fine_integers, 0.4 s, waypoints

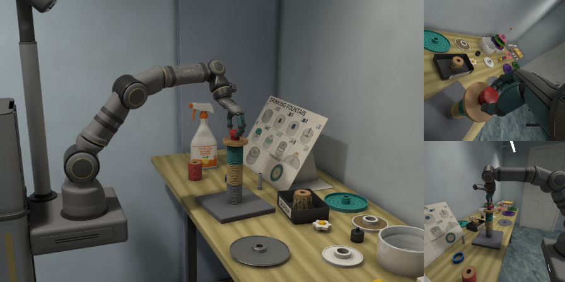R 559 -6 273, 1 0 -100, 26 -96 0, 32, tips 13 16 105, 19 61 106, 3 61 106. Base. Camera -48 -1522 722, 31 91 -28, 94 -33 0
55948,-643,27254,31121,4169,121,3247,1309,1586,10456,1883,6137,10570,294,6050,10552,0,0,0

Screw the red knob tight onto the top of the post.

55939,-575,27117,29200,11605,39,3867,1329,1270,10460,1891,6417,10575,289,6478,10551,12,-2,-5
